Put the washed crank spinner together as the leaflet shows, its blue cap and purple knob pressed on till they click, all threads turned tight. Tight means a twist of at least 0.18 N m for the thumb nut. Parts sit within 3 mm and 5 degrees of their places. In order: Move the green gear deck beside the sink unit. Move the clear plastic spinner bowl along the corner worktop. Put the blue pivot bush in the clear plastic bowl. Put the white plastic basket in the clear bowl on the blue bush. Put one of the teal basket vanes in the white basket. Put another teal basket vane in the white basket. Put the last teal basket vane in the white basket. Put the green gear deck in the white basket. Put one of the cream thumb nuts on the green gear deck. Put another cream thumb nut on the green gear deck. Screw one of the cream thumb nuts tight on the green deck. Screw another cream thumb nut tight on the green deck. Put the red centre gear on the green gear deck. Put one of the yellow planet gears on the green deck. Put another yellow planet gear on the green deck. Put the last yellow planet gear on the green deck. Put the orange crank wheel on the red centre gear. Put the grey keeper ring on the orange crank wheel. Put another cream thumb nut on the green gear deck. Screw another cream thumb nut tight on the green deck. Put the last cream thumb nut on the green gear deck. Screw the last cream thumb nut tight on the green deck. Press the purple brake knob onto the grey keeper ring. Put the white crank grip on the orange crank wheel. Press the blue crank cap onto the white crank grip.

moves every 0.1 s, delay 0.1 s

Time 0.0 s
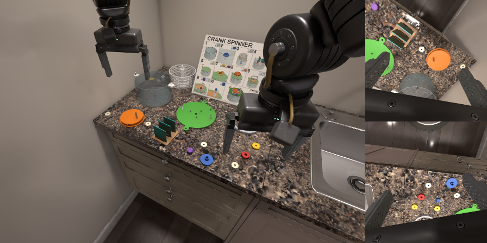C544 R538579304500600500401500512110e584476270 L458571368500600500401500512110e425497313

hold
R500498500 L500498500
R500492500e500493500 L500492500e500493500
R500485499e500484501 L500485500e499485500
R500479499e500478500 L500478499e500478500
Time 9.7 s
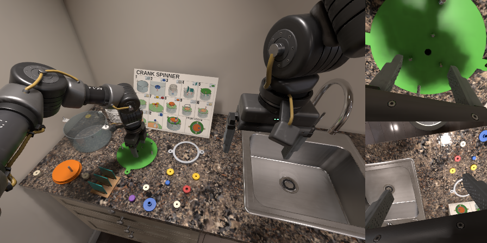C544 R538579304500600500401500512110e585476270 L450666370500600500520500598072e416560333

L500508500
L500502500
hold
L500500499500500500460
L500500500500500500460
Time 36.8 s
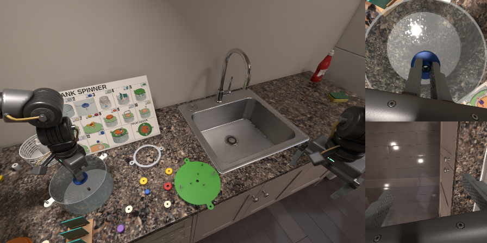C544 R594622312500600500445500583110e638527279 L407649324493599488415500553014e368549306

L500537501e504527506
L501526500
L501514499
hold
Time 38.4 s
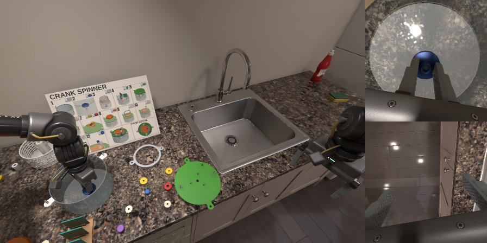C544 R594622312500600500445500583110e638527278 L407668324493599488415500553026e370563308

L500497500
L500486500
L500473500
L500457499
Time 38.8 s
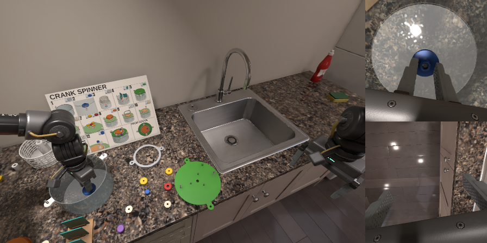C544 R594622312500600500445500583110e638527278 L407664324493599488415500553026e370562307

L500444499e491466491
L500438500e495456492
L496439503500500500516e496451489
L480454513501499499500e490468482
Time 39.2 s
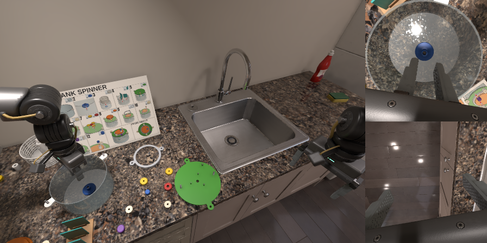C544 R594622312500600500445500583110e638527279 L407641325493599489415500553026e367549304

L463472525503498498500e483486476
L451488533504497497500e483499478
L447496536505496497500e487503483
L446498537506496497500
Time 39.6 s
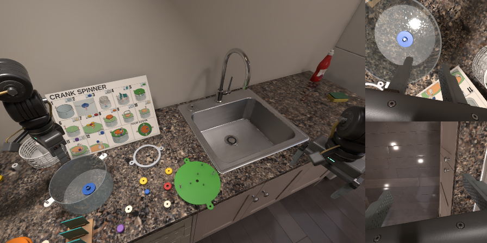C544 R594622312500600500445500583110e638527279 L391630335497600493413501550042e361541295

L448498537506497498500
L449497537506497498500
L447497537506497498500
L446499537506496498500e509500513
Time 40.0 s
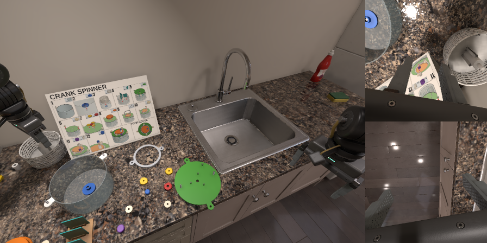C544 R594622312500600500445500583110e638527279 L369629350502600501411501546042e358542292

L446500537506496498500e514504520
L451507535506497499500e519514527
L457516531505497499500
L471523522504498500500
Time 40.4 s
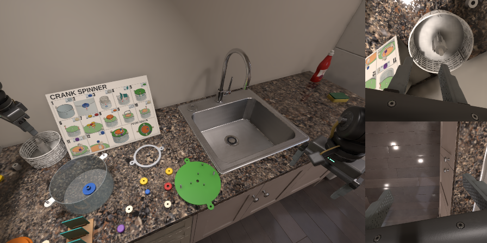C544 R594622312500600500445500583110e639527279 L348630365506599509409501541042e364545300

L485526511
L495520503e506518506
hold
hold
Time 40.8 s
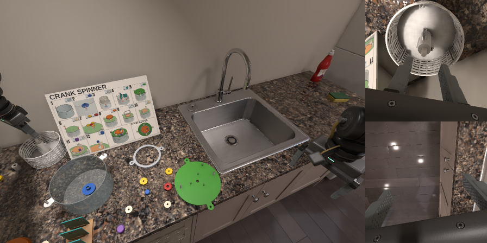C544 R594622312500600500445500583110e638527278 L342639368505599511408500540042e371555308

hold
L500500501
hold
L501505500
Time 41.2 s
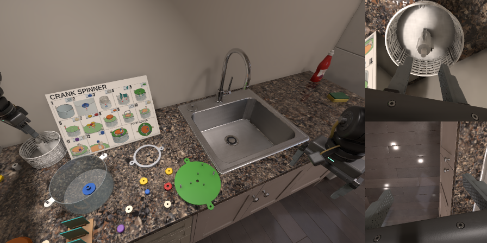C544 R594622312500600500445500583110e638527279 L342639369505599512408500540042e371555308

L502515499500499500500
L503523498500498500500
L503526498
L502523499500499500500
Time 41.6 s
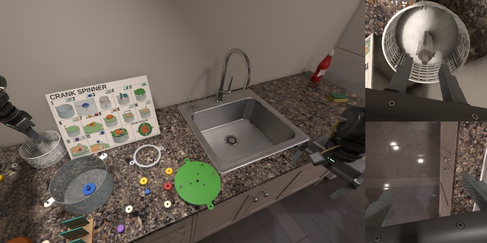C544 R594622312500600500445500583110e638527279 L343646369505599512408500538042e371558308

L501518499
L501511499
L501505500
hold
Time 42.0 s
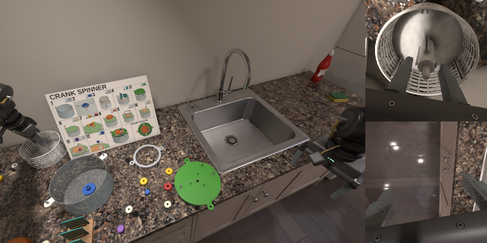C544 R594622312500600500445500583110e638527278 L343653368505599511407500538042e371563308

hold
L500500500500500500460
L500500500500500500460
L500500500500500500460
L500499500500500500472
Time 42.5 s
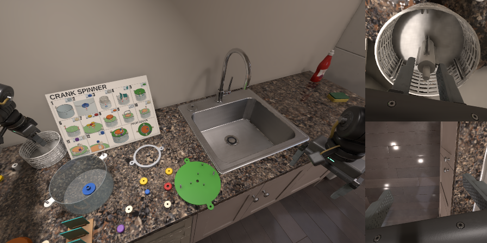C544 R594622312500600500445500583110e638527279 L343653368505599512407500538028e371564308

hold
hold
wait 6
L500485499
L500469499
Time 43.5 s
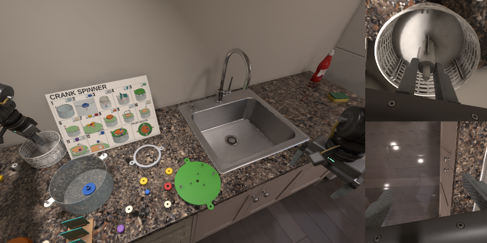C544 R594622312500600500445500583110e638527278 L343653368505599511407500538025e372564309

L500451499
L501438499
L501433500
L502432499
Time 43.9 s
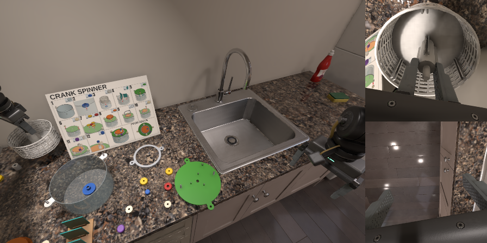C544 R594622312500600500445500583110e638527279 L343631368505599512407500538025e369552306

L510436494500503500500e498461490
L519440488500508500500e489461477
L531456478500513499500e479470466
L541474470500518499500e475480461
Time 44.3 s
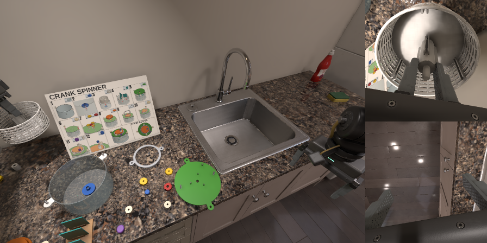C544 R594622312500600500445500583110e638527278 L349605365505599512411499545025e368536301

L548496466500521500500e474495462
L552514464499522500500e477510469
L554523464499523499500e481516476
L553524465499523499500e487514483
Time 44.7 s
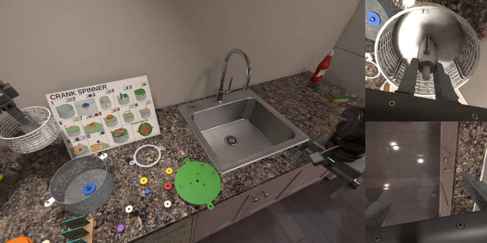C544 R594622312500600500445500583110e638527279 L369605351508599510428499569025e357534286

L553524464499523499500e491512489
L554523463499523499500e495510495
L554523463499522499500e498507500
L553523464499522499500e502504506
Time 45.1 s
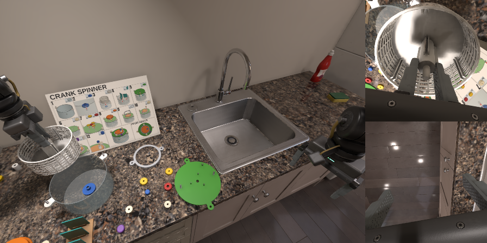C544 R594622312500600500445500583110e638527279 L391615337511599506454499589025e353539281

L544519470499519499500e504501509
L532514478499514499500e503504509
L518508488500508499500e501504505
L507504494
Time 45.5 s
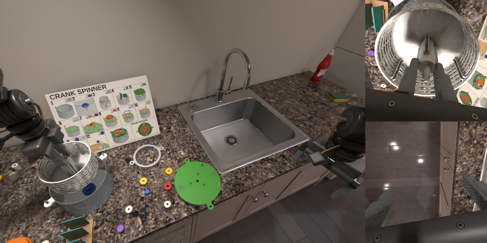C544 R594622312500600500445500583110e638527278 L407622326512599503477500597025e354540284

hold
hold
hold
hold
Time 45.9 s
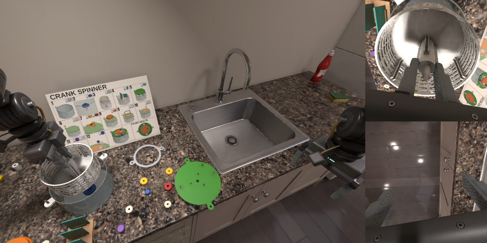C544 R594622312500600500445500583110e638527279 L408623325513599503478500598025e355541285

hold
L500500501
hold
hold
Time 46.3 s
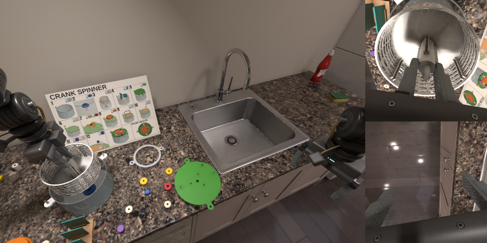C544 R594622312500600500445500583110e638527279 L408623325513599503478500598025e355541285

hold
L501512500
L501525499
L500537499
L499541500
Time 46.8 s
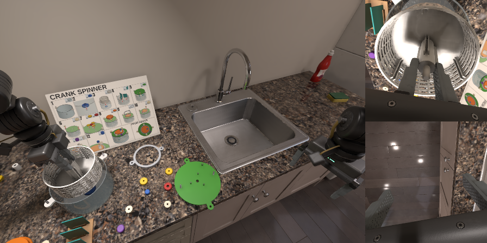C544 R594622312500600500445500583110e638527279 L409628325513599503478500598025e355543286

L499538500e502520507
L500531499e500520504
L500517499
L500505499
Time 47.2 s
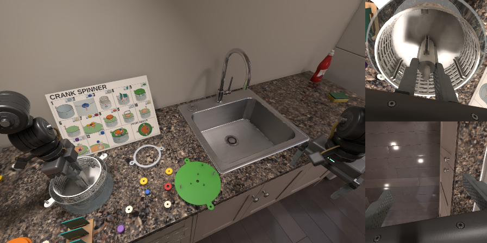C544 R594622312500600500445500583110e638527278 L409644325513599503478500598025e356551289

hold
hold
hold
hold
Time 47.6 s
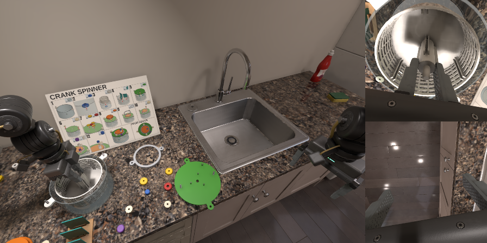C544 R594622312500600500445500583110e638527279 L409646325513599503478500598025e356552289

L505502500498500507500
L510503501497500512500
L509503502498500510500
L505503501
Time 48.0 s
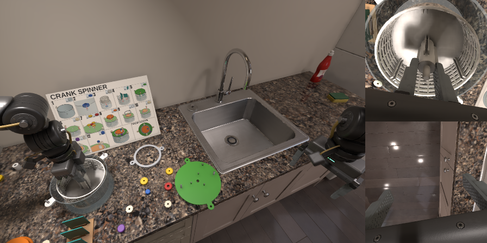C544 R594622312500600500445500583110e639527279 L411647326502600501478500598025e361550297

L498503499
L493501497500500499500
L492500497501500496500
L494500498501500493500
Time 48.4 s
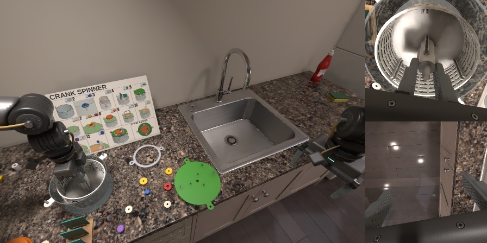C544 R594622312500600500445500583110e638527279 L410647325502600500478500598025e363551299

L495500499501500493500
L496501499501500493500
hold
L501501500
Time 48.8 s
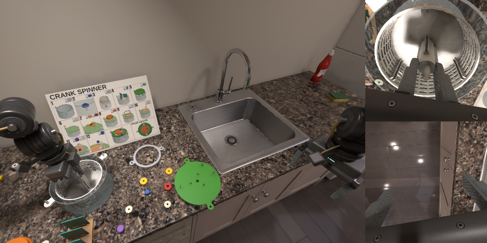C544 R594622312500600500445500583110e638527278 L408648325512599502478501598025e356553290

hold
hold
hold
hold
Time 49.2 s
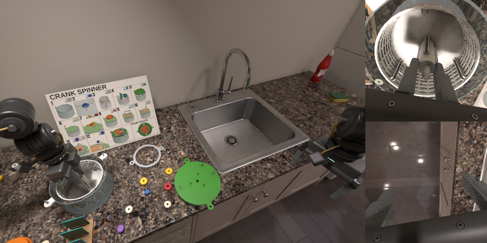C544 R594622312500600500445500583110e638527278 L409648325512599502478501598025e356553290

hold
hold
L500499499
hold
